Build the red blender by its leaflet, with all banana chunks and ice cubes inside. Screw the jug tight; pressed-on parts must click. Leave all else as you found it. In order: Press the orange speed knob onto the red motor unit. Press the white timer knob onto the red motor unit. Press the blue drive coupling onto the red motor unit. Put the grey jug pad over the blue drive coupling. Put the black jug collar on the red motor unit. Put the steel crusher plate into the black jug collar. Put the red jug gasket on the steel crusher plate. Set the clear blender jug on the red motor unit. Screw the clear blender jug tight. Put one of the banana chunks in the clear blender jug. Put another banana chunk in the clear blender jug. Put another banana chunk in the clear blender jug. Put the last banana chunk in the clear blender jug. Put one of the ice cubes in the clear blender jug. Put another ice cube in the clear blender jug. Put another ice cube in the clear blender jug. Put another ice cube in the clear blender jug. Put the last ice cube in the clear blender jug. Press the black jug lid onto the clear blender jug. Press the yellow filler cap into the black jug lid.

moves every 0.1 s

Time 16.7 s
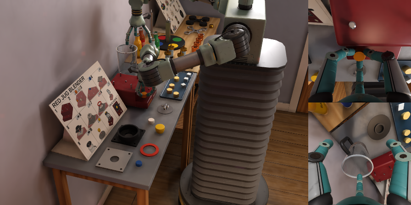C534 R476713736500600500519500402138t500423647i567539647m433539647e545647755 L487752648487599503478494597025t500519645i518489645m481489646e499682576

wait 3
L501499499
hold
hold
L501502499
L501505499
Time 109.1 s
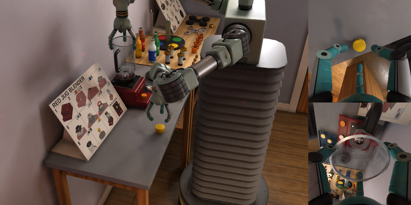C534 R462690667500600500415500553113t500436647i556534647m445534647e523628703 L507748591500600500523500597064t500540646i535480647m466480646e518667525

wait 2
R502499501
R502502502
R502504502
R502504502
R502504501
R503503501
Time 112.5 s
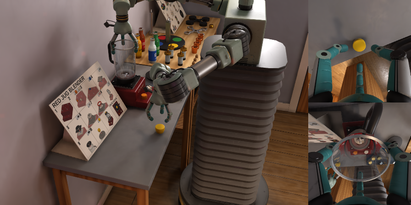C534 R462695667500600500584500555113t500437647i556534647m445534647e522632704 L507748591500600500523500597064t500540646i535480647m466480646e518667525

R503500502500563501500t500531498m547477491
R503500502500563501500
R503500502500563501500
R502500501500563501500e498509498
R502500501500563501500
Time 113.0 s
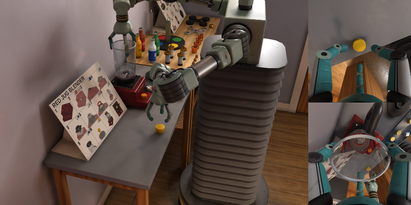C534 R462695667500600500594500467113t500437647i556534647m445534647e522633705 L507748591500600500523500597064t500540646i535480647m466480646e518667525

R502500501500563501500
R503500501500563501500
R503500501500563501500
R503500501500563501500
R502500501501563501500
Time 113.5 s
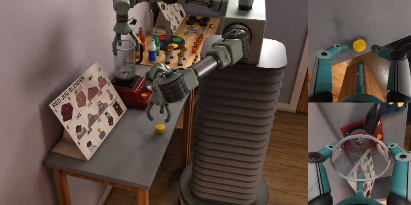C534 R462696667500600500531500405113t500437647i556534647m445534647e522636706 L507748591500600500523500597064t500540646i535480647m466480646e518667525

R502500500501563500500
R502500500501563500500
R502500500500563500500
R502500500501562501500
R502500500501559500500
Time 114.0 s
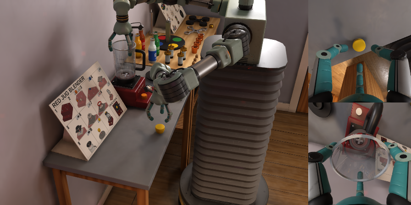C534 R462696667500600500443500418113t500437647i557534647m445534647e522637706 L507748591500600500523500597064t500540646i535480647m466480646e518667525

R502500500501555500500
R502500501500547500500t500530499i451478492m548477491
R502500501500538500500
R501500501500524500500
R501500501
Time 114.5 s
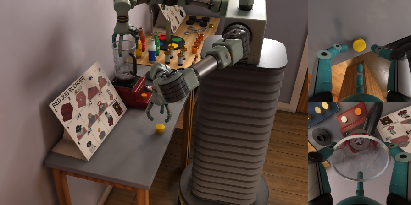C534 R462696667500600500405500469113t500437647i556534647m445534647e522639706 L507748591500600500523500597064t500540646i535480647m466480646e518667525

hold
hold
hold
R502498501500500500500
hold
hold
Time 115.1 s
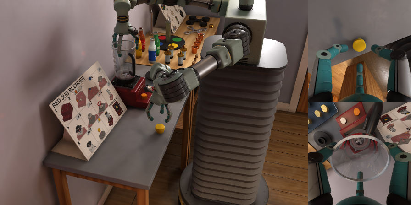C534 R462696667500600500404500472113t500437647i556534647m445534647e522639706 L507748591500600500523500597064t500540646i535480647m466480646e518667525

hold
hold
R502498501
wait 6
R502499501t501523500i461481496m539481495
Rt500509501i484493501m515493501
Rt500499500i501500500m499500500
Rt500498500i502501500m498501500
Rt500497500i502502500m498502500
Rt500497500i502502500m497502500
Rt500490500i508504500m492504500
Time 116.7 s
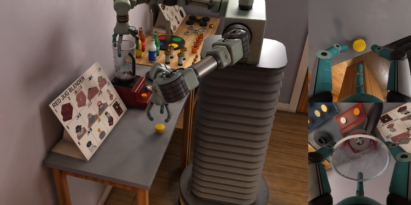C534 R462696667500600500404500472121t500432647i560537646m442536647e522639706 L507748591500600500523500597064t500540646i535480647m466480646e518667525

Ri507502500m493502500
Ri504501500m495501500
Rt500499500i500499500
hold
hold
R502497501500498500500
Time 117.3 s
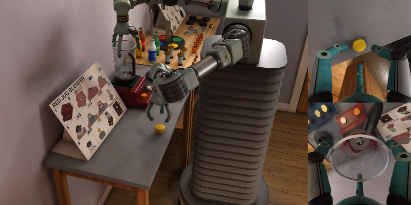C534 R462696667500600500404500472136t500424647i566538646m435538647e522639706 L507748591500600500523500597064t500540646i535480647m466480646e518667525

R502487501500487500500
R501476501501473500500
R502475501501456500500
R502482501500444500500
R502492501500437500500
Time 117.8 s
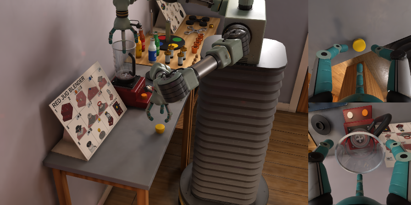C534 R462689667500600501424500435136t500424647i566538646m435538647e522633704 L507748591500600500523500597064t500540646i535480647m466480646e518667525

R502496501500434500500
R502498501500433500500
R502498501500433500500
R502499501500433500500
R503499501500433500500
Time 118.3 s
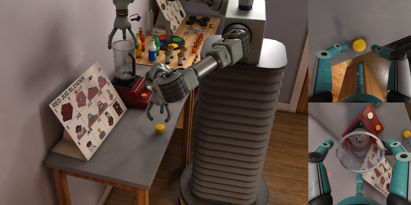C534 R462688667500600500511500401136t500424647i566538646m435538647e523631704 L507748591500600500523500597064t500540646i535480647m466480646e518667525

R503499501501433500500
R502499501500433500500
R502499501500434500500
R502499501500434500500
R502498501500434500500
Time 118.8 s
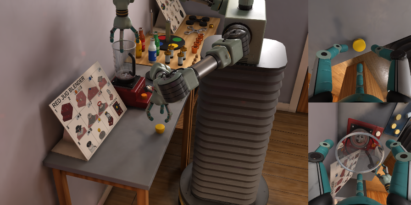C534 R462689667500600500588500453136t500424647i566538646m435538647e523630704 L507748591500600500523500597064t500540646i535480647m466480646e518667525

R502498501501433500500
R502499501500433500500
R503499501500433500500
R503499501500433500500
R503499501500433500500
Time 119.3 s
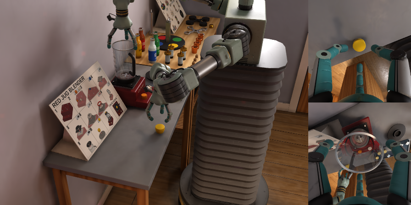C534 R462689667500600500589500546136t500424647i566538646m435538647e523628703 L507748591500600500523500597064t500540646i535480647m466480646e518667525

R502503501500433500500
R502508501500435500500
R502516501500446500500
R502521501500460500500t500504500i497498500m503498500
R502518501500477500500t500505500i495497500m504497500
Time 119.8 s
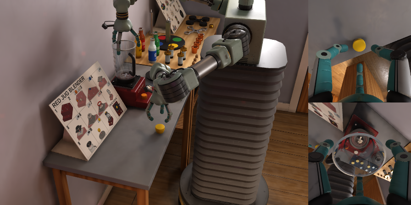C534 R462693667500600500523500597134t500425647i565538647m435538647e523630703 L507748591500600500523500597064t500540646i535480647m466480646e518667525

hold
Rt500503500i496497500m504498500
Ri496497500m504498500
R503499501500500500500t500502500i496497500m504498500
Rt500502500i495498500m504498500
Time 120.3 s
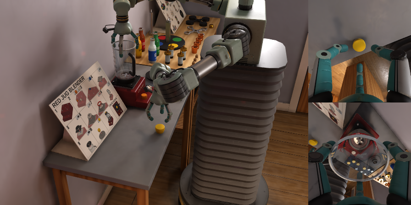C534 R462696667500600500513500599119t500431647i558533646m442534647e523632704 L507748591500600500523500597064t500540646i535480647m466480646e518667525

Rt500503500i499500500m504497500
Rt500499500i498500500m501499500
Rt500511501i483490501m515491501
R502498501t500525501i466480498m533481499
Rt500537498i453473491m546474492
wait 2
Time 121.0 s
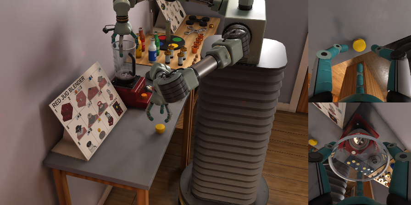C534 R462696667500600501513499599113t500435647i556533646m444532647e523632703 L507748591500600500523500597064t500540646i535480647m466480646e518667525

hold
Rt500533498i454472491m545474491
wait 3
R502499501499512501500
R502499501499525501500
R502499501499541501500
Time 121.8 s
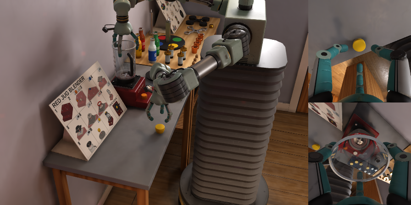C534 R462696667500600501529499596113t500435647i556533646m445533647e523632704 L507748591500600500523500597064t500540646i535480647m466480646e518667525

R502499501499551500500
R502500501499558501500
R502500501500562501500
R502499502500563501500e498510500
R502499502499564501500
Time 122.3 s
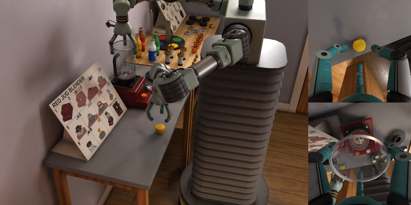C534 R462696667501600501591499541113t500435647i556533647m445533647e522633703 L507748591500600500523500597064t500540646i535480647m466480646e518667525

R502499502499563501500
R502499502500563502500
R502499501500563501500
R502499501500564502500
R501499502500564501500
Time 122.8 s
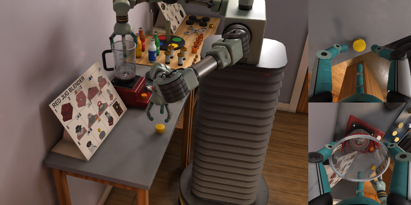C534 R462696667501600500588499452113t500435647i556533646m445533647e522635705 L507748591500600500523500597064t500540646i535480647m466480646e518667525

R502499502501564501500
R502499502501563501500
R502499501501563501500
R502499502501563501500
R502499502501563501500
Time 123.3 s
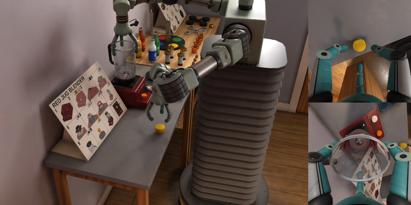C534 R462697667500600499515499401113t500436647i556533646m445534647e522637705 L507748591500600500523500597064t500540646i535480647m466480646e518667525

R502499502501561501500
R502499501501558501500
R502499501501550500500
R502499501501542500500
R502499502501532500500
